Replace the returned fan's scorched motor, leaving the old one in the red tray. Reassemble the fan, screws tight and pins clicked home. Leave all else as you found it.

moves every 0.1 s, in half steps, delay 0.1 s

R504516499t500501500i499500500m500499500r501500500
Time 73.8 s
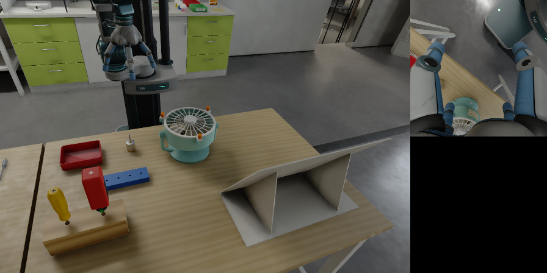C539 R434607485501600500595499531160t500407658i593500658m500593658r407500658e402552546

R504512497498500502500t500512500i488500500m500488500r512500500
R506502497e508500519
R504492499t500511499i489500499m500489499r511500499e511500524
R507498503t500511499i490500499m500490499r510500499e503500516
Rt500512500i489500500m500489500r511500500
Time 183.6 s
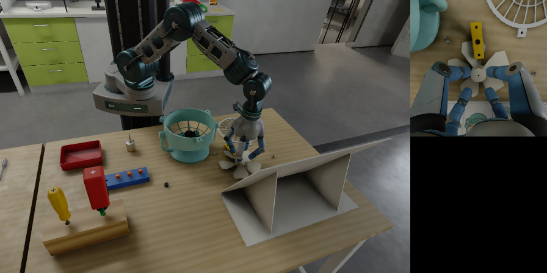C539 R546650414500600500592500461046t500468657i533500658m500532658r468500658e490551444

R500528500
R500524500
R500520500
hold
R500504500
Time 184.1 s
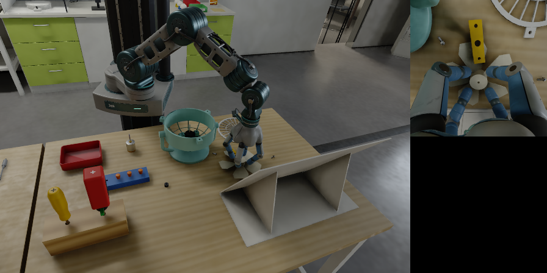C539 R546657414500600500592500461046t500468657i533500658m500532658r468500658e492553442

Rt500503500i496500500m500496500r504500500
Rt500504500i495500500m500495500r505500500
Rt500504500m500495500r505500500
Rt500504500i495500500m500495500r505500500
Rt500504500i495500500m500495500r505500500
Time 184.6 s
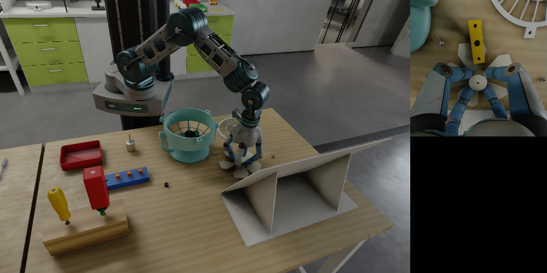C539 R546657414500600500592500461038t500471657i530500658m500528658r472500658e492554442

Rt500504500i495500500m500495500r505500500
Rt500499500i494500500m500495500r500500499
Ri494500500m500500499
Rt500501500i499500499m500498499r503500499
Rt500506498i494500497m500492496r510500497
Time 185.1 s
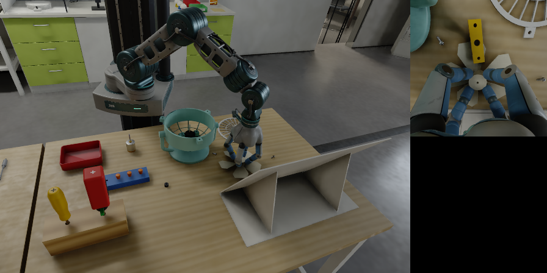C539 R546657414500600500592500461033t500472657i525500658m500524658r473500658e492554442

Rt500511496i487500494m500485494r517500494
Rt500513494i481500491m500480491r521500491
hold
Rt500512495r519500491
hold
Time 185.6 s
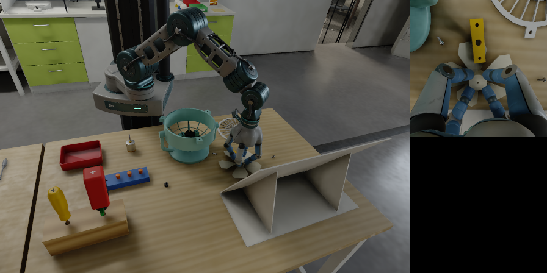C539 R546657414500600500592500461029t500474657i524500657m500522657r476500657e492554442

hold
R498498500
R498492500
R500488500t500510497i485500494m500484493r516500493
R500486500
R502486498t500510496
R501488496500498500500t500511495i484500493m500483492r518500492
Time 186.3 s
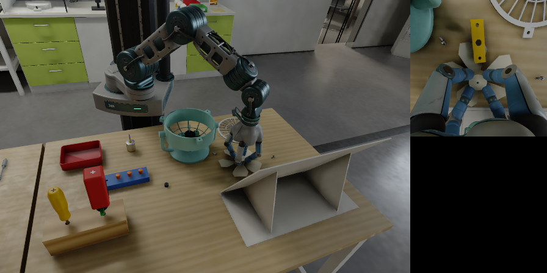C539 R546655414500600500592500461029t500474657i524500657m500523657r476500658e491553443

R500492492500492500500t500512495i482499492m500481491r519499491
R500498490500488500500
R500500488500484500500
R501502485500482500500r519499491
R501502484500482500500
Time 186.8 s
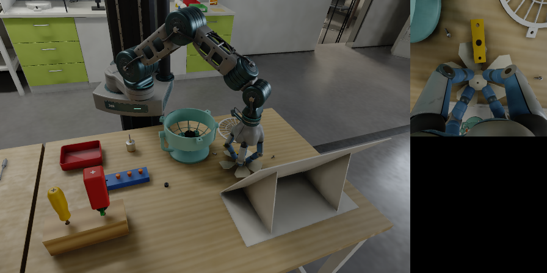C539 R546653411500600500595500470029t500474657i524500657m500522657r476500658e491553442

R501502484500482500500
R501500484500482500500
R501502485500482500500
R501502485500484500500
R500502488500486500500
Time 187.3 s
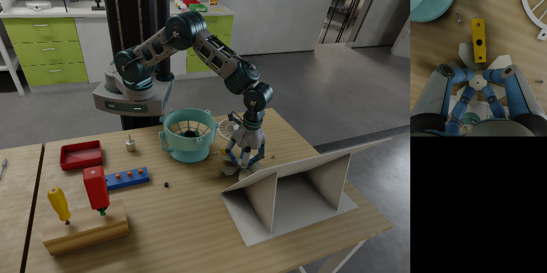C539 R547654407500600500599500487029t500474657i524500657m500522657r476500658e491555439

hold
R500498498
hold
hold
R507500503500510500500
R514500507500520500500
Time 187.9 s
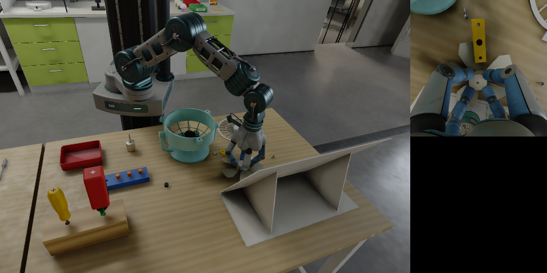C539 R547654405500600500600500491029t500474657i524500657m500522657r476500658e491556438

R519500513500528500500
R521500512500532500500
R521500514500536500500
R521500514498534498500
R517498513493526497500i483499491m499482491r519499491
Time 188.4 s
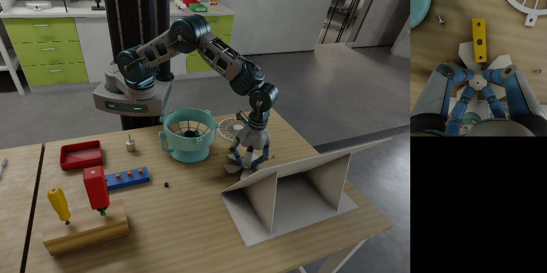C539 R551654408500600500594500466029t500474657i524500657m500522657r476500658e495558440

R508496511489516494500
R504496509484508493500
R500496508484502493500i483499492m499482491r519499491
R496494511478500492500i483499492m499482491r519499491
R494488511471500489500i483499492m499482491r519499491
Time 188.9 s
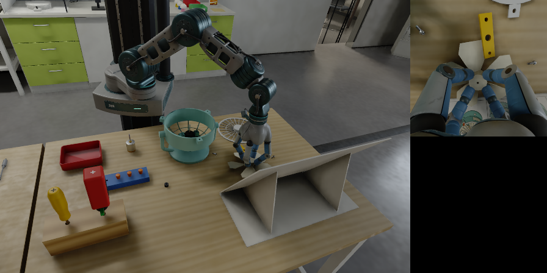C539 R554654411504599490588491454029t500475657i524500657m500522657r476500658e495554446

R493484518467500488500i483499492m499482491r519499491
R493482518467500488500i483499492m499482491r519499491
R494484513471500489500i483499492m499482491r519499491
R495486507476500492500i483499492m499482491r519499491
R501492496485500497500i483499492m498482492r519499491
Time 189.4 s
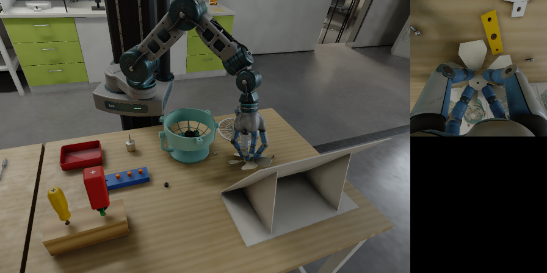C539 R553650414515592464586470459029t500475657i524500657m500522657r476500658e491546457

R506498487494500499500i483499492m498482492r519499491
R508502478i483499492m498482491r519499491
R508500476i483499492m498482491r519499491
R508498476i483499492m498482491r519499491
R508498478i483499492m498482491r519499491
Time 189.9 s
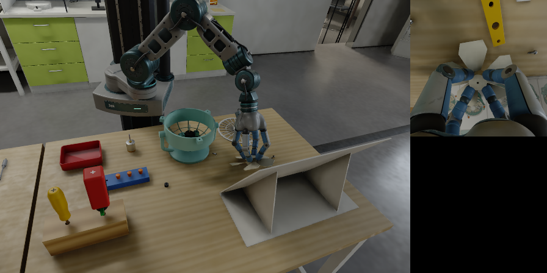C539 R554649410516589458585466461029t500475657i524500657m500522657r476500658e492547458

R509500476i483498492m498482491r519498491
R508500476i483498492m498482491r519498491
R508500478i483498492m498482491r519498491
R508498480i483498492m498482491r519498491
R506498487i483498492m498482491r519498491
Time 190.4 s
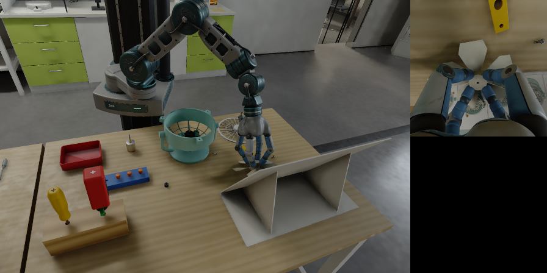C539 R556649403516589458585466461029t500475657i524500657m500522657r476500658e493549455

Ri483498492m498482491r519498491
Ri483498492m498482491r519498491
Rt500512494i483498492m498482491r519498491
R498500502i483498492m498482491r519498491
R498496513509498502500i483498492m498482491r519498491
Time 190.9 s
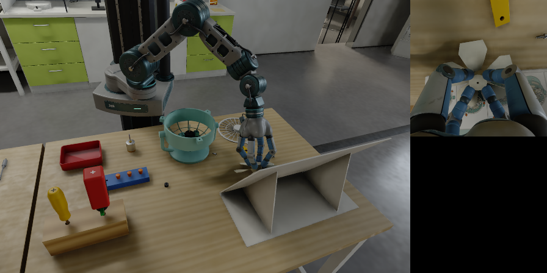C539 R557649402516589458585466461029t500475657i524500657m500522657r476500658e494550454

R499490525518498507500i483498492m498482491r519498491
R499486537529496513500i483498492m498482491r519498491
R499486547534494516500i483498492m498482491r519498491
R498484551536494515500i483498492m498482491r519498491
R497486556536494515500i483498492m498482491r519498491
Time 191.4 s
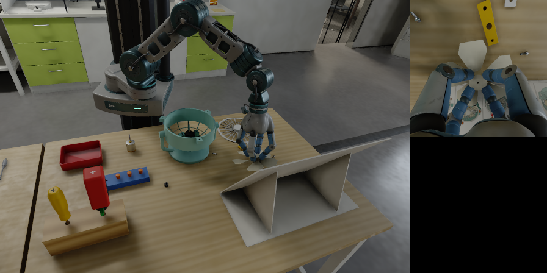C539 R556646411509597478589483458029t500475657i524500657m500522657r476500658e493549452

R494488562533494514500i483498492m498482491r519498491
R494490571527496511500i483498492m498482491r519498491
R491492579515498505500i483498492m498482491r519498491
R490496584i483498492m498482491r520498491
R490500585i483498492m498482491r520498491
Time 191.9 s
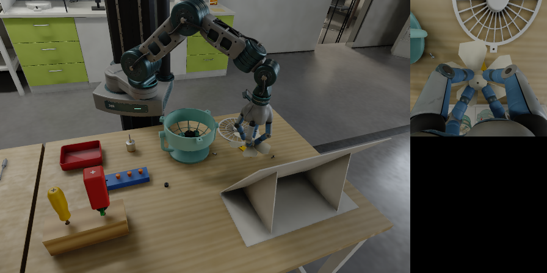C539 R554644430500600499591499459029t500475657i524500657m500522657r476500658e493549452

R490502584i483498492m498482491r520498491
R488502584i483498492m498482491r520498491
R488500584i483498492m498482491r520498490
R488500584i483498492m498482491r520498490
R490500584i483498492m498482491r520498490
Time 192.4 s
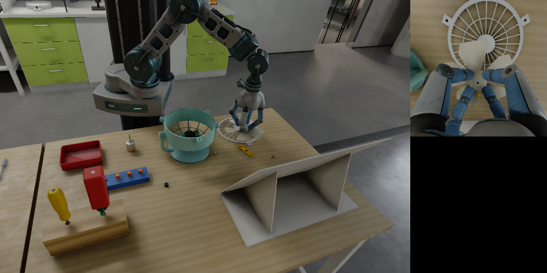C539 R552644452501600499591499459029t500475657i524500657m500522657r476500658e490543463

R492500571i483498492m498482491r519498491
R492500554t500510496i486498494m498485493r517498492
R496500529t500508497i489498496m498488495r514498494
Rt500509497i489498496m498488495r515498494
R500500502i489498495m498488494r515498493
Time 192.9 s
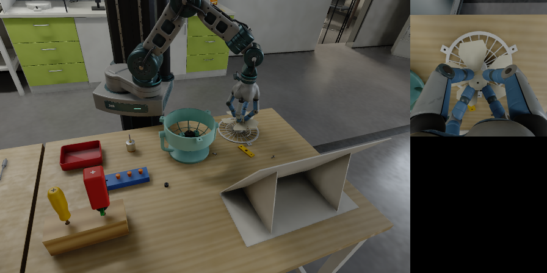C539 R550645466500600499591499459029t500474657i524500657m500523658r476500658e489540471

Ri489498495m498487494r515498493
R500502500i489498495m498487494r515498493
R500518500i489498495m498487494r515498493
R500534500i489498495m498488494r515498493
R502536502i489498495m498488494r515498493
R500528502t500510495i487498494m498486493r517498492
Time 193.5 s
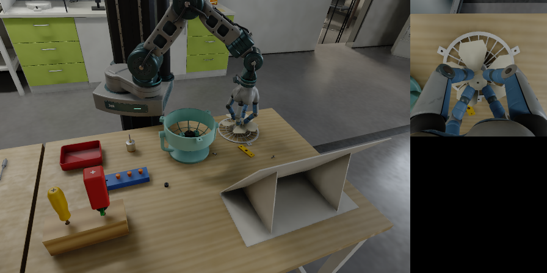C539 R550649467500600500591500459029t500474657i524500657m500523657r476500658e491541471

R500514500t500511495i485498493m498484493r518498492
Rt500509496i489498495m498488495r515498493
R500500500i489498496m498488495r515498494
Ri489498496m498487495r515498494
Ri489498495m498487494r515498493
R498502500i489498495m498487494r515498493
R498506500i489498495m498487494r515498493
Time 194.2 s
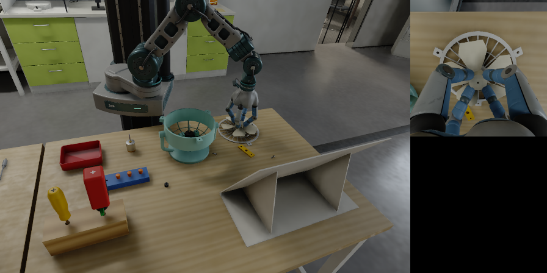C539 R550652467500600500591500459029t500475657i524500657m500523658r476500658e493543471

R500508500i489498495m498487494r515498493
R500500500i487498495m498486494r516498493
Ri487498494m498485493r517498492
Rt500510496i487498494m498486493r517498492
Ri487498494m498486493r517498492
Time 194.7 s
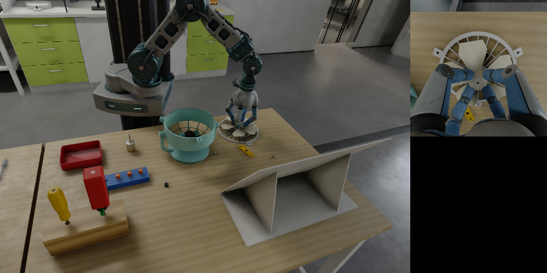C539 R550653467500600500591500459029t500475657i524500657m500523657r476500658e493543470

Ri487498494m498486493r517498492
Ri487498495m498486494r517498492
Rt500507497i491499496m498491496r511499495
Rt500502499i498500499m500498499r503500499
Rt500498500i502500500m500502500r498500500
Rt500496500i504500500m500503500r497500500
Rt500494500i507500500m500508500r493500500
Rt500493500i508500500m500508499r493500499
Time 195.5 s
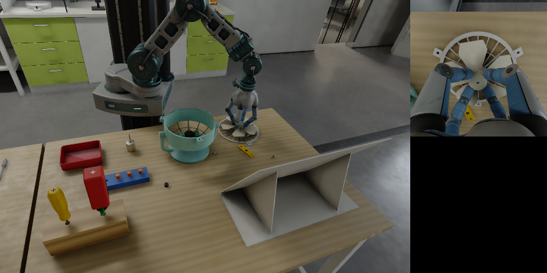C539 R550653467500600500591500459034t500472657i526500657m500525658r473500658e493543470

Rt500495501i507500501m500506500r495500500
Ri505500501r498500500
Ri501500500m500499500r501500500
Rt500503499i494500498m500494498r506500498
Rt500507497i488500496m500489496r511500496
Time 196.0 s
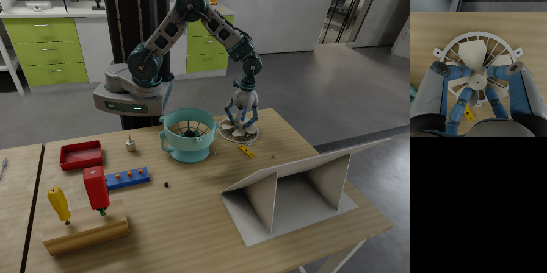C539 R550653467500600500591500459048t500465658i534500658m500532657r467500658e493543471

Rt500501500i500500501m500502500r499500500
Ri504500502
R500496498
R500480498m500503501
R501464494i502500500
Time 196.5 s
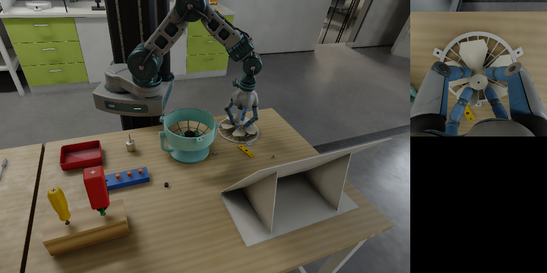C539 R550652467500600500591500459045t500467657i531500657m500531657r469500657e493543470

R500468490500510500500i501500500
R501484484500520500500t500498500i502500500m500502500r497500500
R503494475500528500500
R504498469500534502500
R503498465500538500500
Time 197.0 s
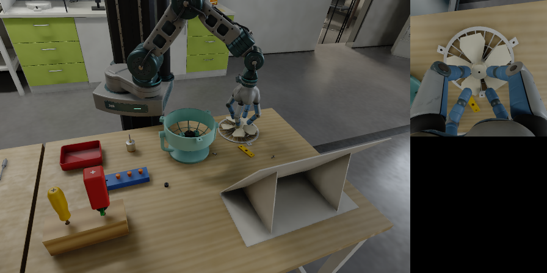C539 R551647463500600500585499448049t500466657i534500658m500534657r466500657e490541469

R503498465500538500500
R501498465500536500500
R501498463500536500500
R503498463500538500500
R503498465500538500500
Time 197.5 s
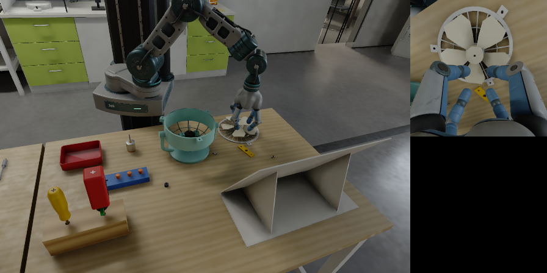C539 R551646454500600500563500422050t500465657i534500658m500534657r465500657e491542465

R503500465500536500500
R503498465500536500500
R503498463500538500500
R503498465500538500500
R503498465498536500500
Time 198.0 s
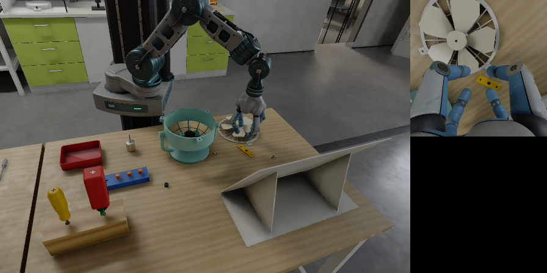C539 R552646444500600501532501405050t500465657i534500658m500534657r465500657e493544461

R501498465498536498500
R501500465500536498500
R501500465500534500500
R503498473500528500500
R503498483500520500500
